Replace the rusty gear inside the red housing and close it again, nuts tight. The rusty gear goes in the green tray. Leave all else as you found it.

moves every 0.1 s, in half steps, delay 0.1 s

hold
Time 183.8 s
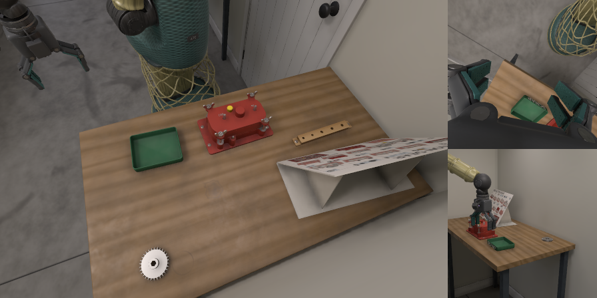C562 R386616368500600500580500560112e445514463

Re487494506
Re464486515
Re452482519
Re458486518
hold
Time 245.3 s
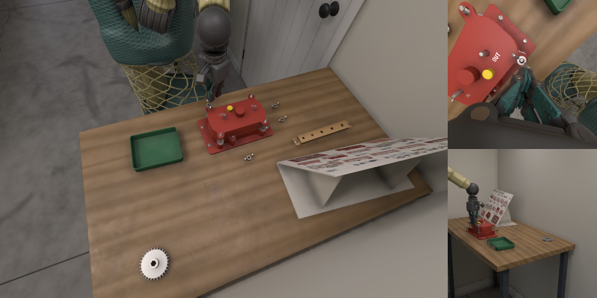C562 R491638376500600499428501570000e484517478

R486488490500502502500
R493476495500508502534
R499476496500520500500
R501490496500532500500e534516510
R501500490500538500500e545522504
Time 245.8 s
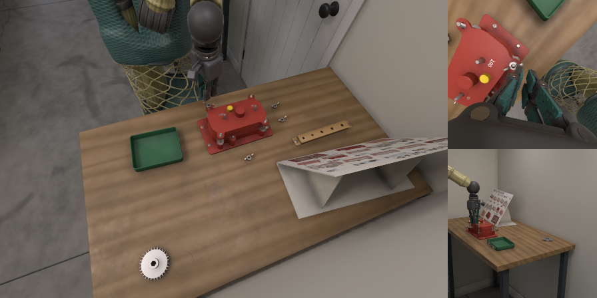C562 R488634375500600500434500575022e484518478

R502500488500538500500
R500498486500538500500
R500498486500538500500
R502500486500538502500e544526496
R502500486498538502500e546528498
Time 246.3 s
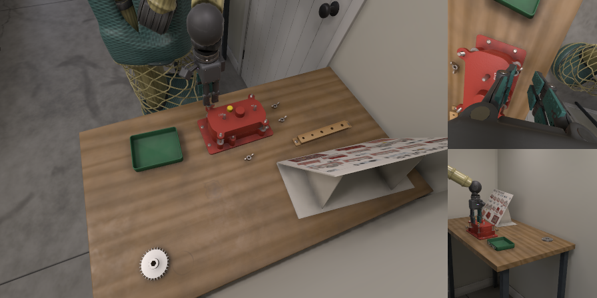C562 R489634371500600500464500593034e494523478

R500500488498540500500e540526497
R499498490500540498500e536524497
R499498492500538500500
R501500494500538500500
R501500496498538500500
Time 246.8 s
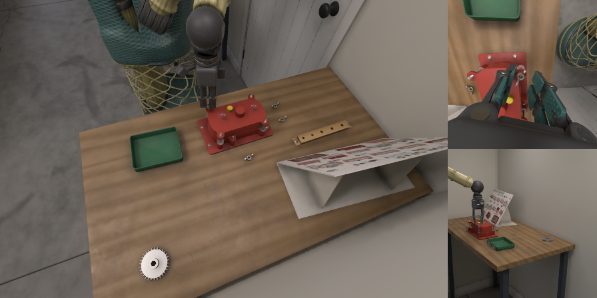C562 R489634368500600500500500600034e505530477

R500500498500534500500e533526502
R500498500500522500500
R500500500
hold
hold
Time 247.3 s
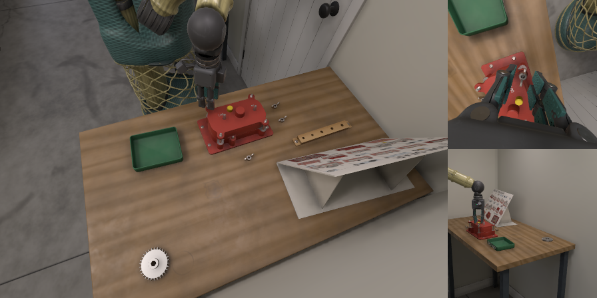C562 R489634367500600500524500597034e511535477

R500510500
R500522502
R500528502
R500524502
R500514502
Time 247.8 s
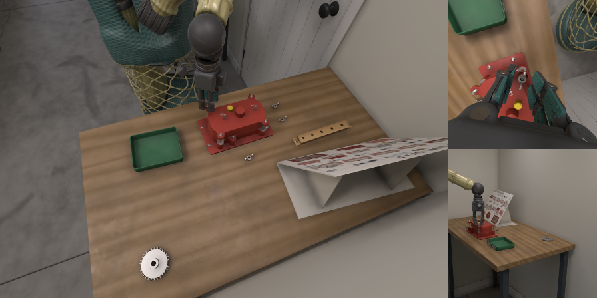C562 R489638367500600500524500597034e512535476

hold
hold
R500498500500500500466
hold
hold
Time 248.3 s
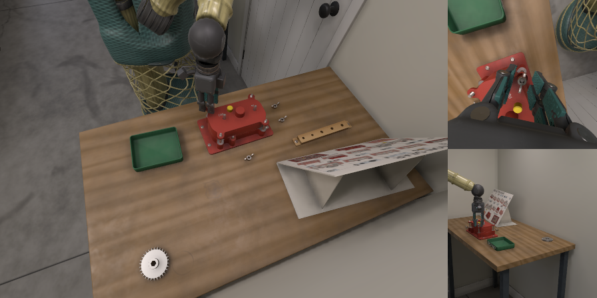C562 R489640367500600500524500597029e512535475

hold
R498500500500496500500
R498500500500478500500e490490497
R498500500500456500500
R500498500500434500500e446460491
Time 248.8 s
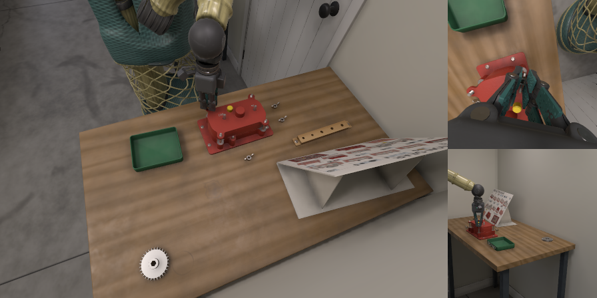C562 R489640367500600500517500598012e511534475

R500498500500416500500
R500498500502408500500e417446481
R500496500502406500500
R500496502502406500500e408452474
R500496502502410498500e412460474
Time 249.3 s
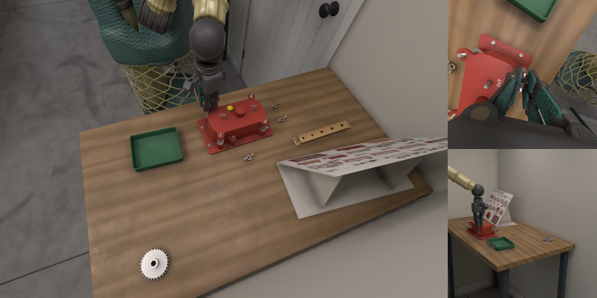C562 R489640367499600500438499578012e486519469

R500496502500424498500
R500498500500444500500
R500498500500470500500
R502498500500490500500
hold
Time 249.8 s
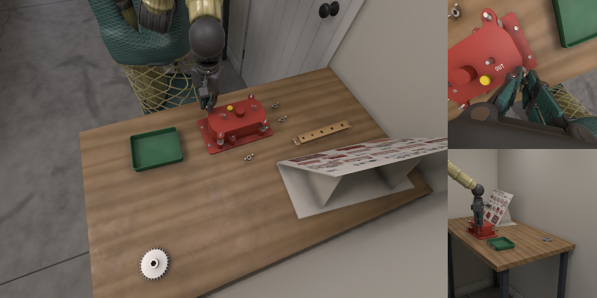C562 R489639367500600500407500537012e473514465

R500498502
hold
R500486502e503500510
R498474502e500498516
R486466504500508500500e497496523
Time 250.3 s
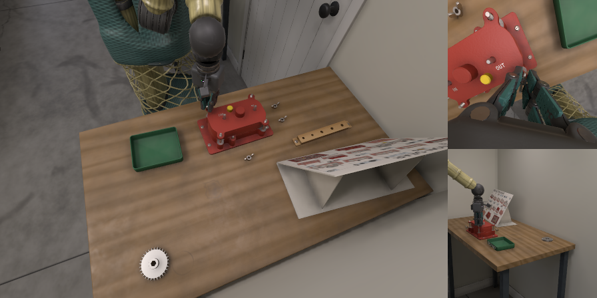C562 R489638367500600500407500537012e473514466

R469466506500516500500e493496525
R443478510500526500500e493496525
R423496515500532500500e497498521
R421518515500536500500
R429538514500536502500
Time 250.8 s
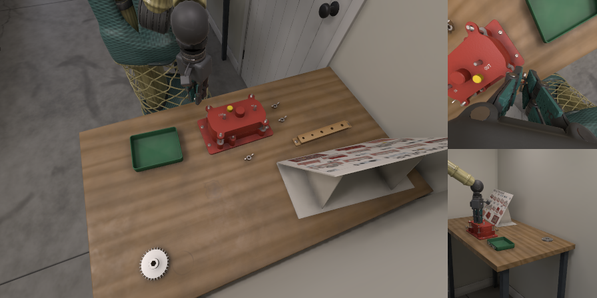C562 R478632369501600500415501552012e471513472

R445562510501536504500e527510474
R459582508500536502500e536516457
R469590506500536500500e535518445
R473588506498532500500
R482570504498518502500
